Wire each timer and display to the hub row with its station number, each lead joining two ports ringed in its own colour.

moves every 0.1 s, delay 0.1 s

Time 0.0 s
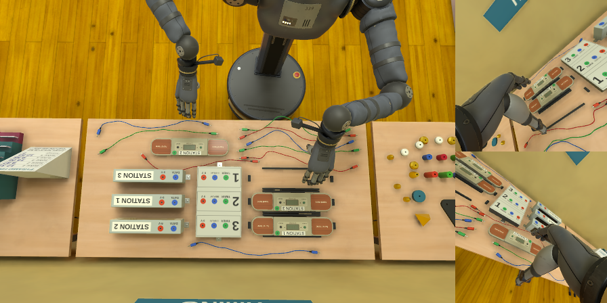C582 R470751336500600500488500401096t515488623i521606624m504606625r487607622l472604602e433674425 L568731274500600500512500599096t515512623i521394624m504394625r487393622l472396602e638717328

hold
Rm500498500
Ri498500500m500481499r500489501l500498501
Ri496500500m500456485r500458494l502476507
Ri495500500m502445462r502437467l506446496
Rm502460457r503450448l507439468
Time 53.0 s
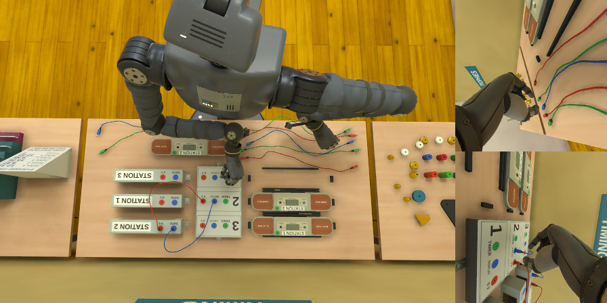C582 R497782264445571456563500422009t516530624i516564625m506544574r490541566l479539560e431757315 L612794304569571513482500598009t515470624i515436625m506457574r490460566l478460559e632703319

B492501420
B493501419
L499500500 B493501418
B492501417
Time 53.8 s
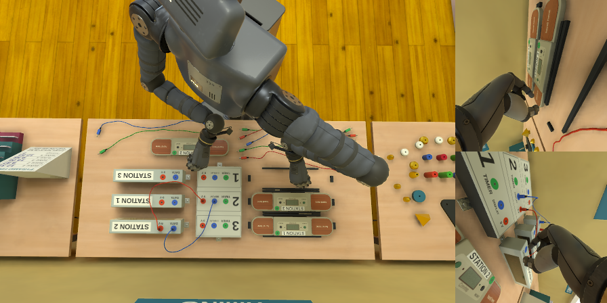C582 R462782282430571488517500401009t516530624i516564625m506544574r490541566l479539560e428757358 L581794262567571478531500595009t515470624i515436625m506457574r490460566l478460559e606703266

B493501426
B493501429
B494501434
B495500439
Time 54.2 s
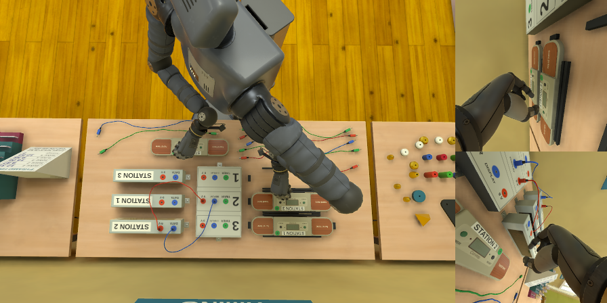C582 R449782295429571504494500400009t516530624i516564625m506544574r490541566l479539560e434757378 L561794249560571464552500586009t515470624i515436625m506457574r490460566l478460559e586703247

B495500444
L501500500 B495500448
B496500455
B496500462
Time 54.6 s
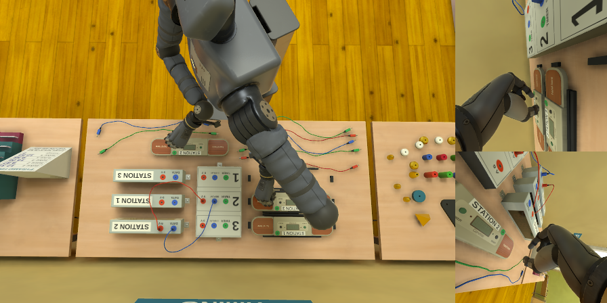C582 R442782307431571516477500403009t516530624i516564625m506544574r490541566l479539560e442757391 L545794242553571454565500576009t515470624i515436625m506457574r490460566l478460559e568703235

B497500469
B498500475
R500500499500499500500 B499500483
R500500499 L501500500 B499500490
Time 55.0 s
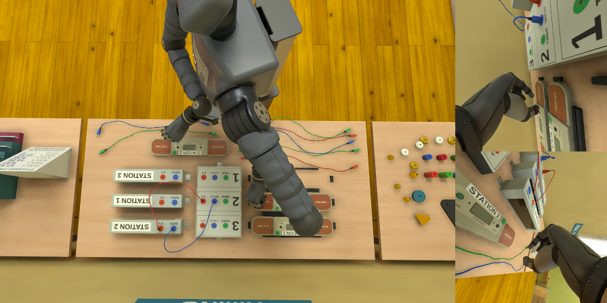C582 R439782313433571522469500405009t516530624i516564625m506544574r490541566l479539560e447757398 L536794240549571449572500570009t515470624i515436625m506457574r490460566l478460559e557703230

B498500499
B495500509
B489500522
R502499500 L501500501500500500500 B481500535
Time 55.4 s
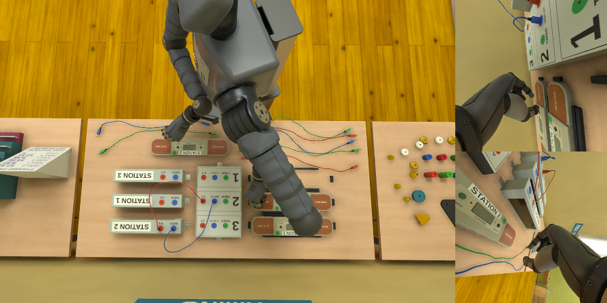C582 R441782313433571521470500405009t516530624i516564625m506544574r490541566l479539560e448757399 L538794241549571450571500570009t515470624i515436625m506457574r490460566l478460559e557703230

B475499546
L503499501 B470499556
L503499501 B465498564
R501500500 B461498570
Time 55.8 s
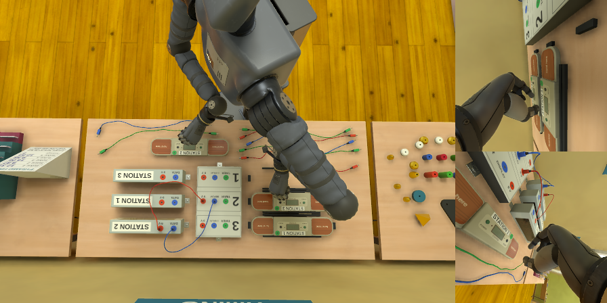C582 R459782308430571511484500401009t516530624i516564625m506544574r490541566l479539560e453757395 L566794251556571458560500580009t515470624i515436625m506457574r490460566l478460559e582703242

B459497573
B458497575
B458497575
B460497573
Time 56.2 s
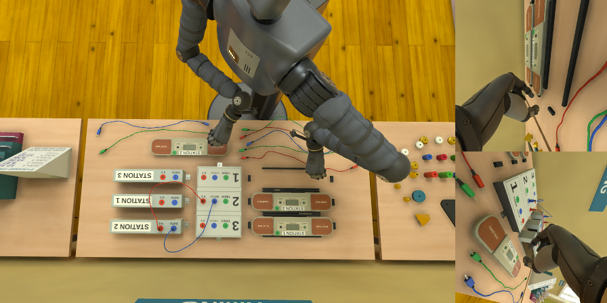C582 R487782306429571495507500400009t516530624i516564625m506544574r490541566l479539560e461757389 L604794275564571471541500591009t515470624i515436625m506457574r490460566l478460559e622703269

B462497569
B465498561
B470498552
R498500500 B476498543
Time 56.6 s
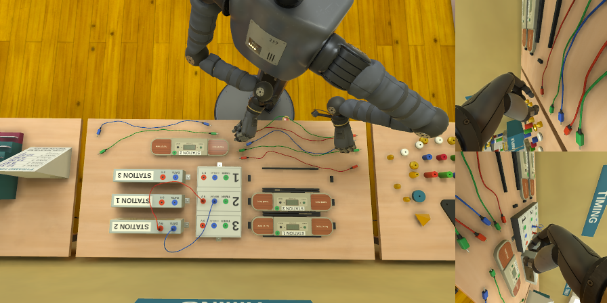C582 R512782310432570481527500404009t516530624i516564625m506544574r490541566l479539560e471757386 L633794303569571485522500598009t515470624i515436625m506457574r490460566l478460559e653703302

L498500499 B482499532
B488499519
L498500498 B495499509
R498501499 L498500498
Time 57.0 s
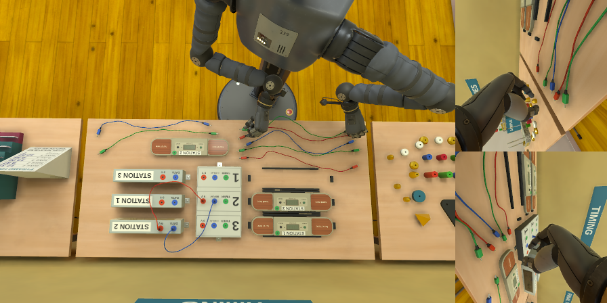C582 R523782314434570475536500407009t516530624i516564625m506544574r490541566l479539560e475757385 L644794318570571491513500599009t515470624i515436625m506457574r490460566l478460559e665703321

hold
hold
hold
hold
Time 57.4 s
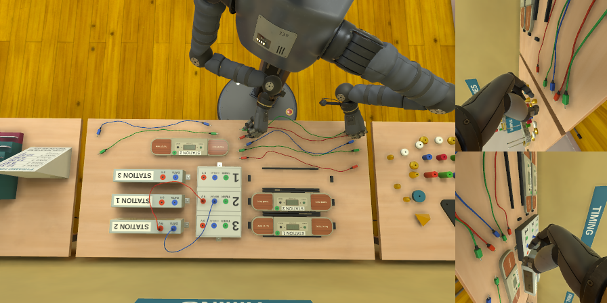C582 R522782313434571475536500407009t516530624i516564625m506544574r490541566l479539560e475757385 L643794317570571491513500599009t515470624i515436625m506457574r490460566l478460559e665703322

R500506501 L500503500 B500500500
R499514500 L499506500
R499523501 L499509500
R499530502 L499512500
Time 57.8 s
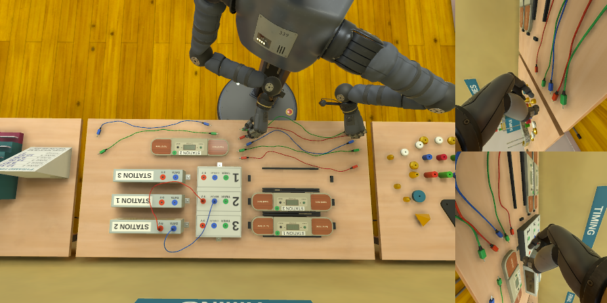C582 R522786313434571475536500407009t516530624i516564625m506544574r490541566l479539560e475757386 L643796317570571491513500599009t515470624i515436625m506457574r490460566l478460559e665704322

R499533502 L499513501
R499530502e500501503 L499512500500501500500
R500522501e500500501 L499509500
R500513500e501500501 L500505500
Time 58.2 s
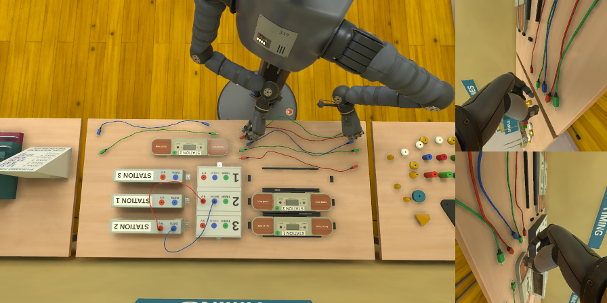C582 R522800314433570475536501407009t516530624i516564625m506544574r490541566l479539560e475758389 L643801317570571491513500599009t515470624i515436625m506457574r490460566l478460559e664708325

R500505500e500500501 L500502500
hold
hold
R500500500
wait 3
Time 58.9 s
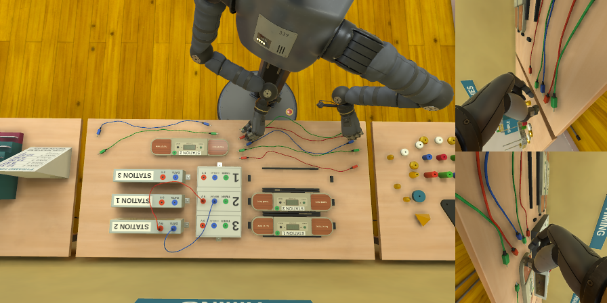C582 R522802314434571475536500407009t516530624i516564625m506544574r490541566l479539560e475758389 L643802317570571491514500599009t515470624i515436625m506457574r490460566l478460559e664709326

R499505500 L501505500499498500500
R497510500499498499500 L502510500499496500500
R497514500499496499500 L503514499500496500500
R496517500500496500500 L503516499500496500500
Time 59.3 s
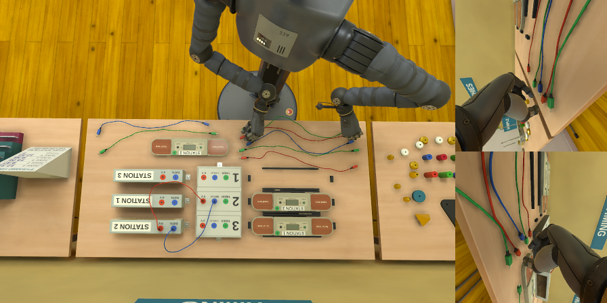C582 R521805314435571473538499407009t516530624i516564625m506544574r490541566l479539560e475758389 L644805317570571493510500600009t515470624i515436625m506457574r490460566l478460559e664711327

R497515500 L501515499500497500500
R499512500500499500500 L500512499
R501508500 L500508500500499500500
R501505500 L500505500
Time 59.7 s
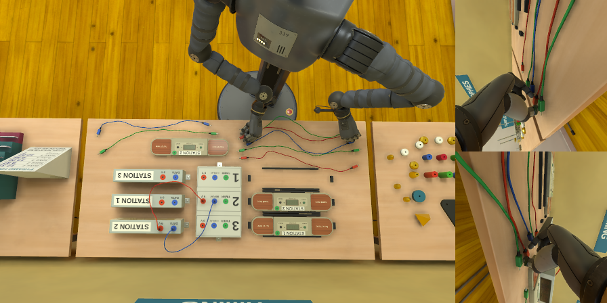C582 R520811314435571471540500408009t516530624i516564625m506544574r490541566l479539560e473758390 L644811317571571495506500600009t513470624i515436625m506457574r490460566l478460559e662715330

hold
L500502501t504501501
Rt501505499i501496499m500500499r500500499l500501499 Lt505501501
Rt501509498i501492498m500500497r500500497l500500497 Lt506502501
Rt502513496i502488496 Lt505498501i500503500
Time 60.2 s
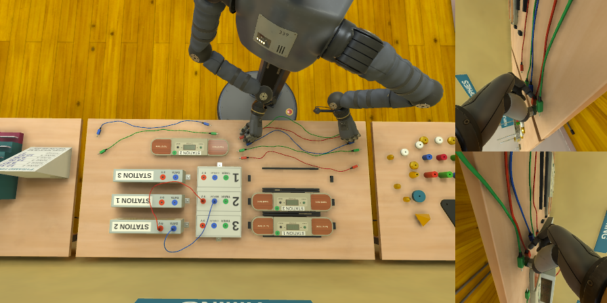C582 R520812314436571471540499408009t514530624i515564625m506544574r490541566l479539559e474758390 L644812317571571496506500600008t511469624i515436625m506457574r490460566l478460559e662716330

Rt502519493i503481493m500500497r500500497l501500497 Lt504496500i500504500
Rt503523491i504477490m500500497r500500497l501501497 Lt503496500i500504500
Rm500500497 L500501501t503496500i501505500
R499501501t503522491i504477490m500500497r500500497l500500498 Li501506500
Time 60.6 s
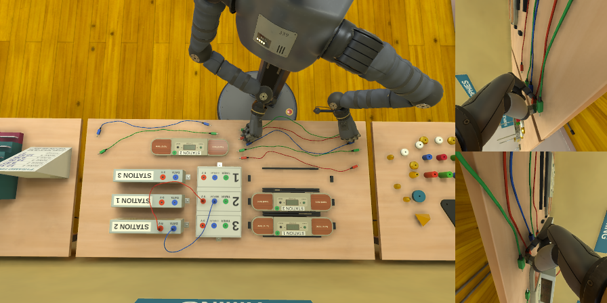C582 R520812314436571471540499409000t515537622i516558624m507544570r490541562l479539556e474758390 L644812316571571496506500600003t513466624i515438626m506457574r490460566l478460559e662716330

Rt503523490m500500497l500500498 Lt501497501i501507500
Rt504523490i503476489m500500497r500500497l500500498 Lt501501500i501506499
Rm500500497l500501498 Lt501490496i502514495m500500499r500500499l501500499
Lt503479491i505524489m500500497r500500497l501500497
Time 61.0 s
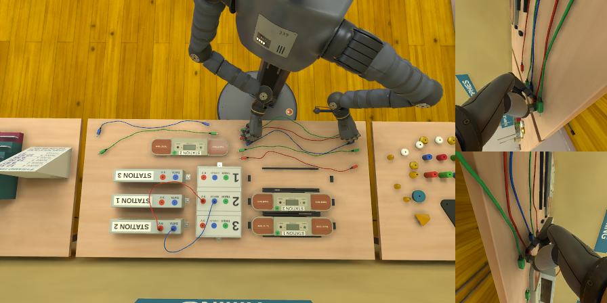C582 R520812314436571471540499409000t514538623i516558624m507544566r491540559l479540553e474758390 L644812316571571495506501600001t515464625i515440627m506457574r490460566l478460559e662716330

Rm500501498r499501498l500501499 Lt504471487i506530485
Lm500500497r500500497
Lm500500497r500500497l501500498
Rm500500499r500502499l500501499 Lm500500497l501499498
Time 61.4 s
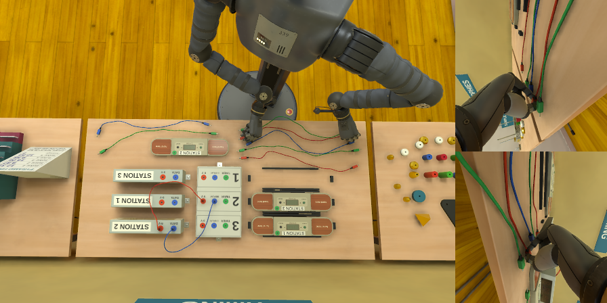C582 R520812314436571471540499409000t514537623i516558624m507545563r490541557l479541551e474758390 L644812316571570495506501600000t515462624i516442626m506456571r490460563l479460557e662716330

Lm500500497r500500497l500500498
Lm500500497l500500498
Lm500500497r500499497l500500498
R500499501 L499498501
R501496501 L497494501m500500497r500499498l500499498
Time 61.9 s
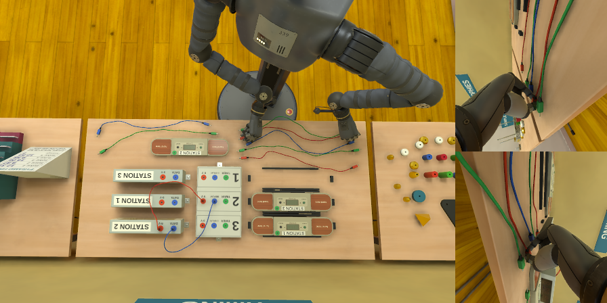C582 R520812314436571471540499409000t514537623i516558624m507545563r490543556l478542550e474758390 L644812316571571495506501600000t515462624i516442626m506456566r490460559l479460553e662716330

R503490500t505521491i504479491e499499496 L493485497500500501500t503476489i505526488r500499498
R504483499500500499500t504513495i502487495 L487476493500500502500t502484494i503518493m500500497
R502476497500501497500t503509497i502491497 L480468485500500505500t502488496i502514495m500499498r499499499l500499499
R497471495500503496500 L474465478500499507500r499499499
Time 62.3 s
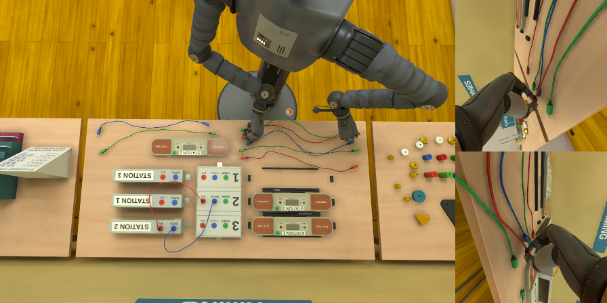C582 R522806314437572471540499409000t516537623i516558624m507545563r490543556l478542550e473757389 L640804314569573496506501600000t515463624i516442626m507456563r490458556l478459551e663712328

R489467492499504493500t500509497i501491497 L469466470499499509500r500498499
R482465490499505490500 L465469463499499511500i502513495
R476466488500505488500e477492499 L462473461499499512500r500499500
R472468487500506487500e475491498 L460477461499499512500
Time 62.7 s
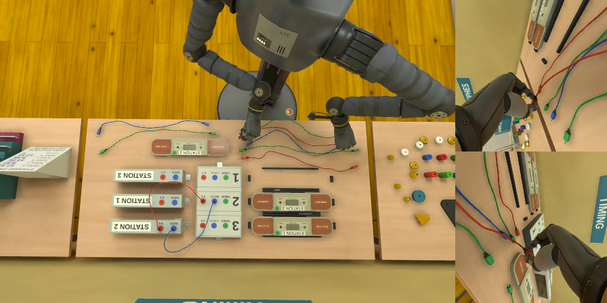C582 R517792310444579474534494406000t516536623i516558624m507545562r490543556l478542550e469756390 L625790300557582496504502600000t515463624i516442626m507455562r490457556l478458551e664704318

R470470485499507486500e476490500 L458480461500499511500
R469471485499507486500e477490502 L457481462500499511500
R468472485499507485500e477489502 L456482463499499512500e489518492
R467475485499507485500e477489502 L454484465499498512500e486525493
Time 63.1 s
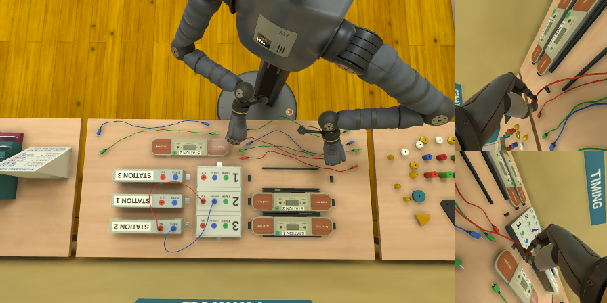C582 R504779304460589479522487403000t516536623i516558624m507545562r490543556l478542550e458752389 L606781283542591496502503600000t515463624i516442626m507455562r490457556l478458551e661704312

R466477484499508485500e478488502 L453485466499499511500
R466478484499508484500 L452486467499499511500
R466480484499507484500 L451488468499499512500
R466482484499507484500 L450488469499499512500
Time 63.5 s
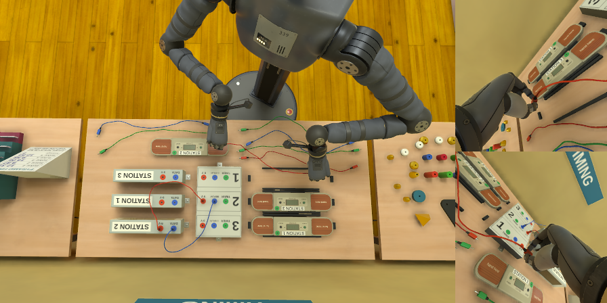C582 R490769297481596481507482402000t516536623i516558624m507545562r490543556l478542550e448746390 L584775268526597496499504600000t515463624i516442626m507455562r490457556l478458551e653718309

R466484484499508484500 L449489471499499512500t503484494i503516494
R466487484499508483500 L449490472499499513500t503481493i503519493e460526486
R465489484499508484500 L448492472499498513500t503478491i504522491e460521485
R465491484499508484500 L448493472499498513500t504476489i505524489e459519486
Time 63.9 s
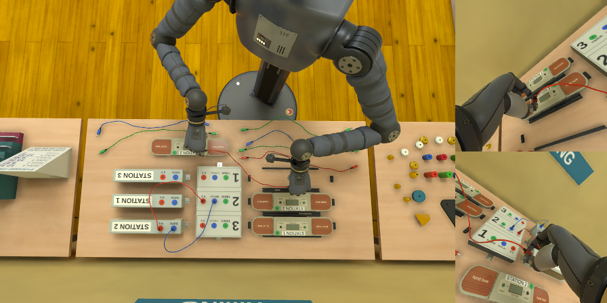C582 R475762290503598481491481402000t516536623i516558624m507545562r490543556l478542550e441741392 L561770254508600496496505600000t515463624i516442626m507455562r490457556l478458551e636732304

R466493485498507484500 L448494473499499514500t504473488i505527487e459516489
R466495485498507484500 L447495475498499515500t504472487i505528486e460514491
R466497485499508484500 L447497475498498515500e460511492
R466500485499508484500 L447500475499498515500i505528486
